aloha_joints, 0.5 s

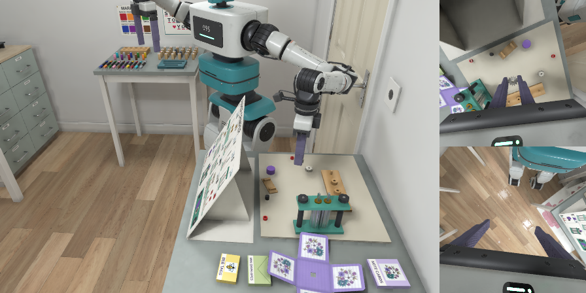R joints 128 34 -92 107 -54 99 -105, 354 -117 1166, 0 0 -100, 0 100 0, 128. L joints -47 60 66 106 -105 109 -68, 229 594 938, 0 -1 -100, -83 -56 1, 27. Torso joints 378. Base. Camera 925 1124 1539, -49 -68 -55, -80 61 -3
[-0.823, 1.053, 1.156, 1.851, -1.832, 1.911, -1.184, 0.21, 2.231, 0.594, -1.604, 1.861, -0.946, 1.726, -1.832, 1.00, 0.378, 0.000, 0.000, 0.000]

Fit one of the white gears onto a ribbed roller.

[-0.747, 1.353, 1.116, 1.303, -1.826, 1.862, -1.101, 0.17, 2.231, 0.593, -1.604, 1.861, -0.946, 1.726, -1.832, 1.00, 0.378, 0.000, 0.000, 0.000]
